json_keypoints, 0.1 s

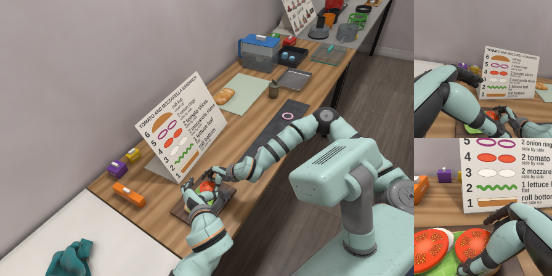R 614 120 60, 10 63 -77, 99 -15 1, 51, tips 13 -4 104, 12 83 105, 5 37 62. L 449 207 309, 40 -77 -49, -87 -49 6, 81, tips 13 10 103, 18 -89 104, 3 -89 105. Base. Camera 73 400 887, 63 -35 -69, -56 -82 -9
{"right": {"points": [601.0, 44.0, 152.6, 578.6, 125.1, 60.0, 648.4, 114.6, 60.9], "thumb": [12.7, -3.6, 104.4], "index": [12.4, 82.6, 105.1], "middle": [5.2, 36.6, 62.2]}, "left": {"points": [400.5, 300.3, 367.7, 405.3, 182.8, 312.1, 492.8, 232.1, 306.3], "thumb": [12.7, 10.3, 103.3], "index": [17.8, -89.0, 104.3], "middle": [3.4, -89.5, 105.3]}, "base": [0.0, 0.0, 0.000]}

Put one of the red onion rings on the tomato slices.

{"right": {"points": [600.3, 44.3, 160.9, 578.4, 125.3, 68.3, 647.3, 115.0, 69.1], "thumb": [12.7, -2.6, 104.4], "index": [12.4, 81.9, 105.2], "middle": [5.2, 36.8, 62.0]}, "left": {"points": [400.3, 300.4, 367.7, 405.1, 182.8, 312.1, 492.6, 232.2, 306.4]}, "base": [0.0, -0.2, 0.000]}
